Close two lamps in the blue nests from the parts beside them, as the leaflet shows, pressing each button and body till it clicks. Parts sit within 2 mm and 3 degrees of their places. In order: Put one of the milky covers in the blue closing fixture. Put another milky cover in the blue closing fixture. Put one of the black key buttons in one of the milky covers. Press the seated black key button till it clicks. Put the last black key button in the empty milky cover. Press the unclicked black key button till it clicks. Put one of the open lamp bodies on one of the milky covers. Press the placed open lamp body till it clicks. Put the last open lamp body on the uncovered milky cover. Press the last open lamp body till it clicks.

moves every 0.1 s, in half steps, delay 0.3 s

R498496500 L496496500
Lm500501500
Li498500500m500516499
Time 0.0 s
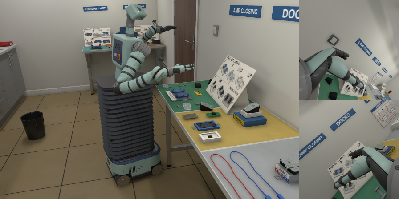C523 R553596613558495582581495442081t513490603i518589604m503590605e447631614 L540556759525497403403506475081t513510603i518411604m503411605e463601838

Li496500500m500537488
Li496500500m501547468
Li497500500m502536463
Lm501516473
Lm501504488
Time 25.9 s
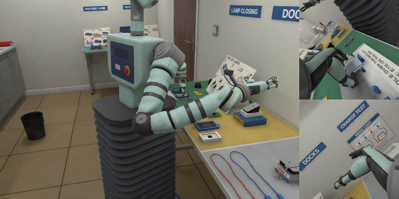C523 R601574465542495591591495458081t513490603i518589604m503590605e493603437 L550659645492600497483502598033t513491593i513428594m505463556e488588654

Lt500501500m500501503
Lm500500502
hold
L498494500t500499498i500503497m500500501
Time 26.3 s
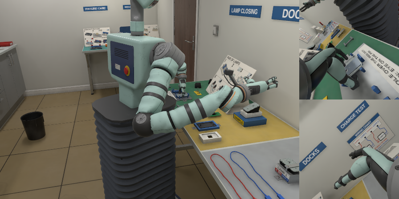C523 R601574465542495591591495458081t513490603i518589604m503590605e493603437 L550659645492600497483502598036t513494594i513427595m505464562e488589654

L498480502t500498501i500503500
L496464506502496496500t500495500i500505500m500500498
L488450518508488490500t500498499i499500500m500500501e454464537
L482442532514478484500t500500498i500500498m500500501
L475442548516468480500i500499498m500500501
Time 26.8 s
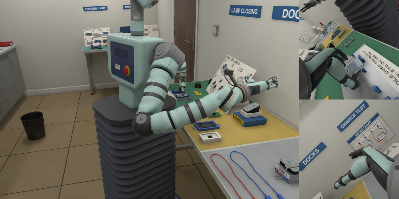C523 R601574465542495591591495458081t513490603i518589604m503590605e493603437 L550656645493600497482501598032t513492594i513430594m505463562e486587656

L469450560516460476500
L467460568514456474500
L465470572510454476500
L465478576504452478500
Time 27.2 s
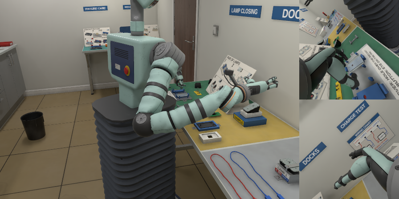C523 R601574465542495591591495458081t513490603i518589604m503590605e493603437 L546644656507599510459494591032t513491592i513430592m505463563e467577665

L467484578500450480500
L467490580498450484500
L467496582494448488500e458486497
L467502582490448492500e472488498
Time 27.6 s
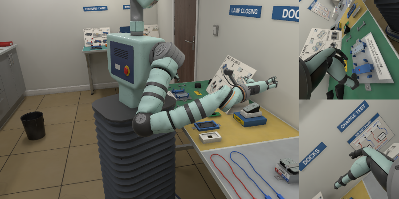C523 R601574465542495591591495458081t513490603i518589604m503590605e493603437 L539639673518597519428500570032t513492592i513430592m505463563e449573667

L467508582488450498500
L469514580484450502500
L473520576484450506500
L475534570484456512500
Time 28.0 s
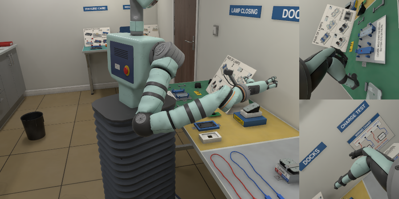C523 R601574465542495591591495458081t513490603i518589604m503590605e493603437 L531640691516597518408508537032t513492592i513430592m505463563e443572666

L479542560484462514500
L486542538490474512500
L496536516496488508500
L500520504498496504500
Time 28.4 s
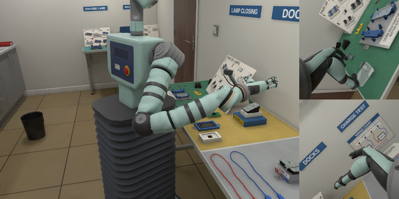C523 R601574465542495591591495458081t513490603i518589604m503590605e493603437 L526646705506599510400505507032t513492592i513430592m505463563e445573666

hold
L498498498
hold
hold
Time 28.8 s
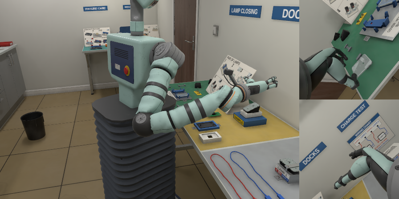C523 R601574465542495591591495458081t513490603i518589604m503590605e493603437 L525653709500600506400500498032t513492592i513430592m505463563e451578666

hold
hold
hold
L500496498
L502496498
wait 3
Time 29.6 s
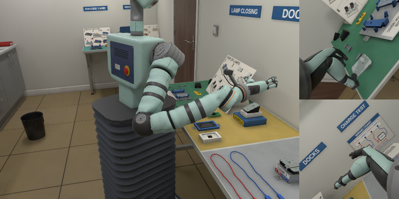C523 R601574465542495591591495458081t513490603i518589604m503590605e493603437 L525653709500600507400500498032t513492592i513430592m505463563e451578666

L502514500496500512500t500501500i500499501
L504530500492500522500
L506536500492502522500
L504534500492502520500
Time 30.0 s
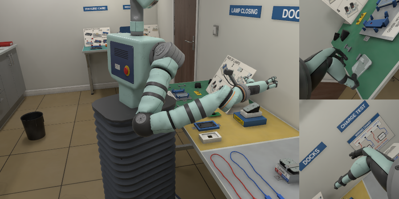C523 R601574465542495591591495458081t513490603i518589604m503590605e493603437 L525654709497600505400497498033t513492592i513430592m505463563e454579666

L502526500496500512500
L500518498
hold
L498502498
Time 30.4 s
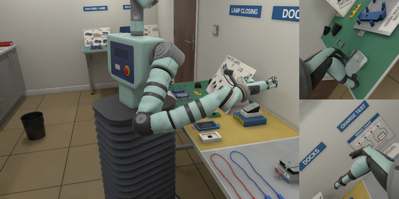C523 R601574465542495591591495458081t513490603i518589604m503590605e493603437 L525662709484599500401484499034t513492592i513429593m505463563e463582664

Lt500497499i500503499
Lt500494498i500505499
Lt500495499
L498498500t500496499i500505500
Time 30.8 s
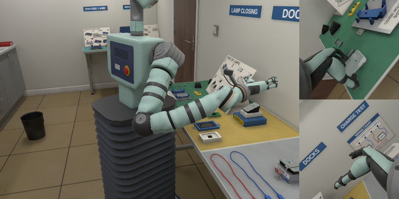C523 R601574464542495591591495458081t513490603i518589604m503590605e493603437 L525663708483599500401483499033t513492592i513430592m505463563e466584663

Li500502500
Lt500495499i500504499m500500497
L498498502
L498498510
L498498518m500500497
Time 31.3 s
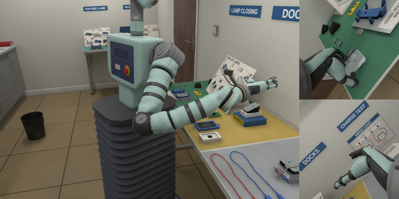C523 R601574465542495591591495458081t513490603i518589604m503590605e493603437 L525663708483599500401483499027t513488590i513433591m505463562e466584663

L498498520
L496498522
L496496524m500500497
L496498518e570504477
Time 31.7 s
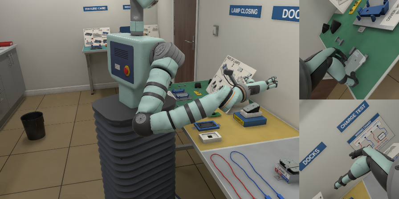C523 R601574465542495591591495458081t513490603i518589604m503590605e493603437 L525664712483599500401483499026t513487590i513433591m505463558e470586662

L496500514504500494500e540504486
L496500516508500486500e484506500
L494502510510498480500e434510515
L494500504510498476500t500498500i500503500m500500499e422510515
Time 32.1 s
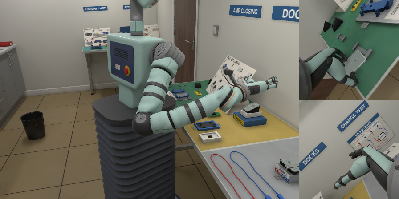C523 R601574465542495591591495458081t513490603i518589604m503590605e493603437 L524664716485599501401485499026t513487590i513433591m505463555e481587658

L494498502508500484500t500499500i500501500
Lt500501500i500499500m500500501
Lt499502500i500499500m500500501
Lt498503501i500498500
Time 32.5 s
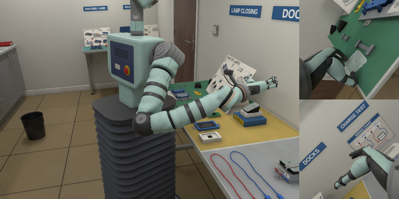C523 R601574465542495591591495458081t513490603i518589604m503590605e493603437 L524664718499600507400499498026t513487590i513433591m505463555e470588660

Lt500503501i500497501
Lt501503502i500496503
Lt501503502m500500502
hold
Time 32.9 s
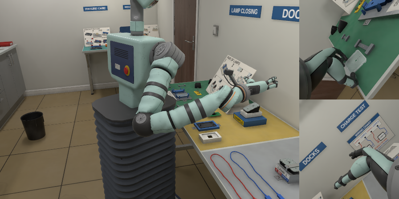C523 R601574465542495591591495458081t513490603i518589604m503590605e493603437 L524664718499600507400499498029t512489591i513432591m505463555e468588661

L500500498
Li499498501
Lt501501500
hold
Li500497501
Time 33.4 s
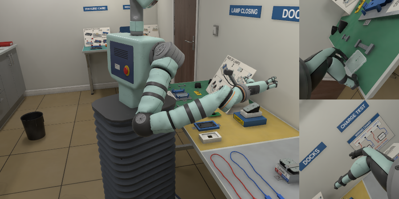C523 R601574464542495591591495458081t513490603i518589604m503590605e493603437 L524664718500600507400500498034t513493593i513430593m505463557e468588661

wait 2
L502498494
L502496486i499497501
L500496482498502500500t499500500
L500498478t499499499i500501499m500500505
L498504484t499497499i501503500
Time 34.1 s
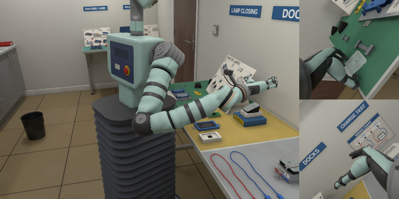C523 R601574465542495591591495458081t513490603i518589604m503590605e493603437 L524664716499600508400500498035t514493593i512428594m505463557e465588662

L498508492t500494499i501506499m500500501
Lt500500499i501502499m500500502
Lt500499499i501503499m500500501
L498504498t500498499i501505499
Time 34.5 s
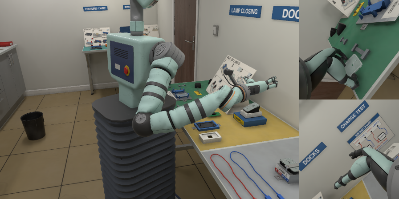C523 R601574464542495591591495458081t513490603i518589604m503590605e493603437 L524664714500600507400500499032t513490592i512428593m505463561e462588662

hold
Lt501496499i501505500
Lt501498500i500500501
Lt500497500i500503500m500500499
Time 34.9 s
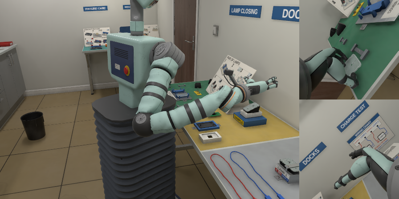C523 R601574464542495591591495458081t513490603i518589604m503590605e493603437 L524665713500600507400500499028t513489591i513432591m505463562e462588662

Lt500496500i500504500m500500497
L500494500
L500486500m500500497
L500478500i500504499m500500497
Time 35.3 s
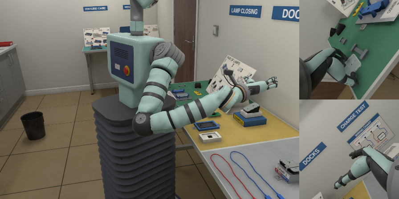C523 R601574464542495591591495458081t513490603i518589604m503590605e493603437 L524665713500600507400500499027t513487591i513433591m505463561e462588662

L500474500t500496499i500504499
L498470498t500495499m500500497
L498468500
L500478500i501505499m500500498
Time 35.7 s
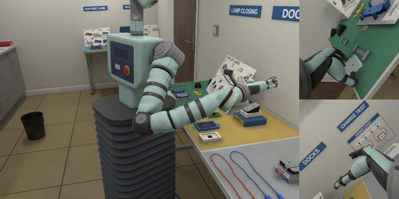C523 R601574465542495591591495458081t513490603i518589604m503590605e493603437 L524661713500600507400500499026t513487591i513434591m505463557e459585663

L500490498m500500498
hold
hold
L506482494498492502500m500499499
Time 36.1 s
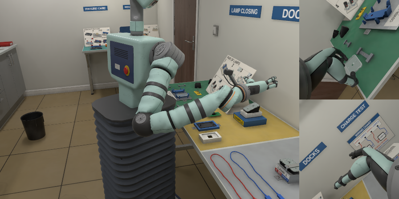C523 R601574465542495591591495458081t513490603i518589604m503590605e493603437 L524657713500600507400500499025t513486591i513434591m505463555e457582664

L514468484496482504500
L518470478496474506500
L520478474496470506500e502448514
L520484472494468506500
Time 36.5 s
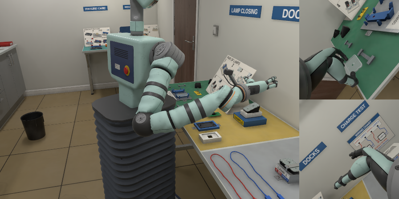C523 R601574465542495591591495458081t513490603i518589604m503590605e493603437 L526654712498600505400498492026t513486591i514434591m505462553e455579666

L520486472496466506500
L520488472498466506500
L520488470498468504500
L520490470498468504500
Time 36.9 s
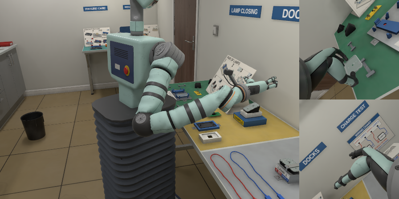C523 R601574465542495591591495458081t513490603i518589604m503590605e493603437 L529651707493600501404493472026t513486591i514434591m505462553e456570668

L518490470498466504500
L518492470500464504500
L518494470502464502500
L518494470502466502500
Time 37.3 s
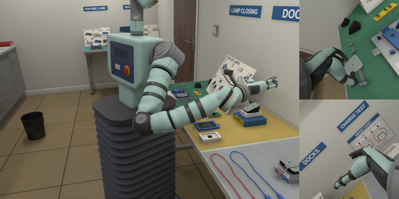C523 R601574465542495591591495458081t513490603i518589604m503590605e493603437 L534650700489599498414490449026t513486591i514434591m505462553e461562669

L516494470502466502500
L518496468502464500500
L518496466504460500500
L518498462504456500500e540506494
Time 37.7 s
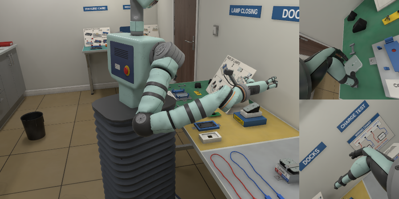C523 R601574465542495591591495458081t513490603i518589604m503590605e493603437 L538649693488599496433489426026t513486591i514434591m505462553e466562668

L517500460506456500500
L517500460506456498500
L515502460506456496500
L514504460506456496500
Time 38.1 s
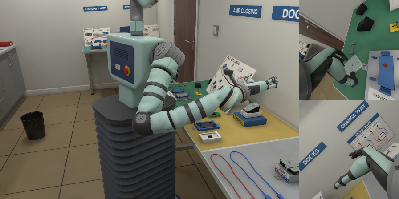C523 R601574465542495591591495458081t513490603i518589604m503590605e493603437 L541649686490599496456492411026t513486591i514434591m505462553e471564668

L514506460506456494500
L512508460506456492500
L510512462506458490500
L508518470506466492500
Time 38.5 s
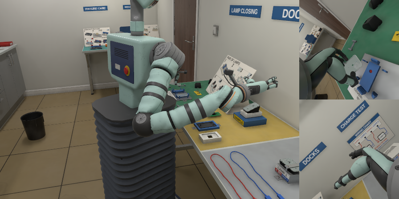C523 R601574465542495591591495458081t513490603i518589604m503590605e493603437 L545650678494600497487497401026t513486591i514434591m505462553e480567665

L504522478504476494500
L502514488502488496500
hold
hold
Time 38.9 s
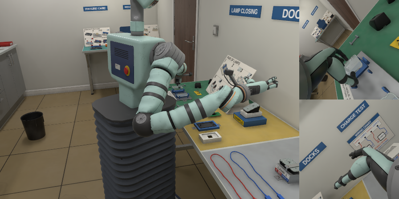C523 R601574464542495591591495458081t513490603i518589604m503590605e493603437 L548654670501600501515501401026t513486591i514434591m505462553e488572661

hold
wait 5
L496498500
hold
hold
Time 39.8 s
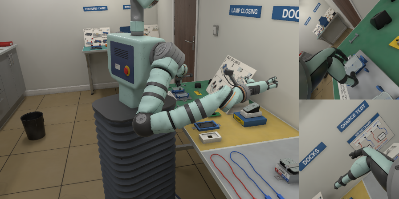C523 R601574465542495591591495458081t513490603i518589604m503590605e493603437 L548655669502600501519501402026t513486591i514434591m505462553e489574660

hold
L500502500500498496500
L500508502502498492500
L500510502502500494500
L498510500t501495499
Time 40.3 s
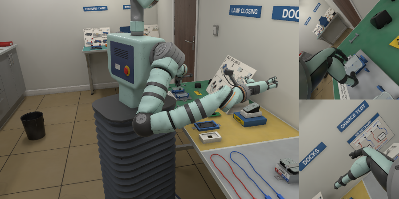C523 R601574465542495591591495458081t513490603i518589604m503590605e493603437 L548656669502600501519501402026t513486591i514434591m505462553e489574660

L498506500
hold
hold
hold
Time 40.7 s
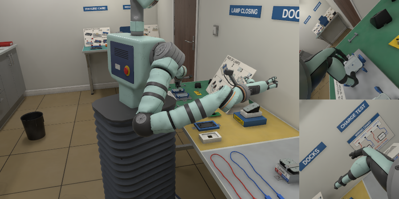C523 R601574465542495591591495458081t513490603i518589604m503590605e493603437 L548659670505600502519501402026t513486591i514434591m505462553e489576659

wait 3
L500498500498502500500
L500498498498504500500
L500500498e504494500
L498500500
hold
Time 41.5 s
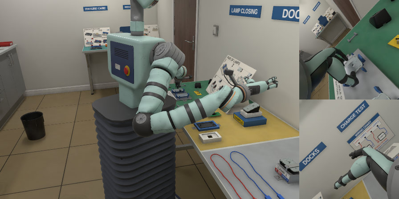C523 R601574465542495591591495458081t513490603i518589604m503590605e493603437 L548659670505600501518500402026t513486591i514434591m505462553e489576659

L498498500t500497499i500504499
Lt500499500i500501500
Lt500501500i500499500
Lt499501500i500498500
Lt499502500i500497500
Lt500504501i500496501m500500501
Lt500506503i500495503m500501504
Lm500501506
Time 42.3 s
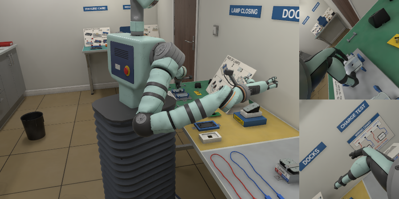C523 R601574465542495591591495458081t513490603i518589604m503590605e493603437 L548659669505600501518500402027t513487591i513433591m505462553e489575659

Lm500501506
Lm500500505
hold
Lm500500502
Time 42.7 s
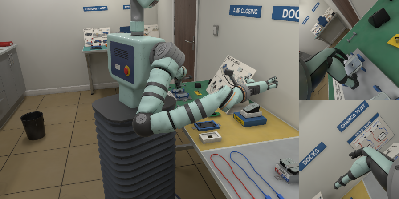C523 R601574465542495591591495458081t513490603i518589604m503590605e493603437 L548659669505600501518500402035t513493594i513427594m505463558e489575659

hold
hold
L498480500500502500500t500495497i500506497
L502464502500506502500t501490496i501512497
L514462506500520506500t501490497i501512498
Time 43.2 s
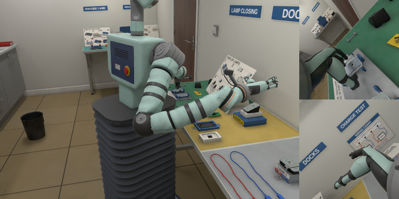C523 R601574465542495591591495458081t513490603i518589604m503590605e493603437 L548659669505600501518500402036t513493594i513427594m505464562e489575659

L528466510498536508500t501490499i501510500
L536474512498548510500t501490500i501511500
L538482512498552510500i500505500
L540488510498554506500i500505500
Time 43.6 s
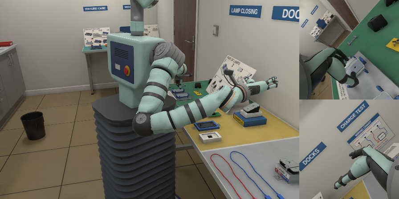C523 R601574465542495591591495458081t513490603i518589604m503590605e493603437 L551653670502600501506501400021t514484591i514439592m505464562e489571661

L540490508496556504500t500496500i500501500
L540494506496556502500t500504499i501504499e502492500
L540496506496554500500t500503500i500502500
L540498504496554498500t500498500
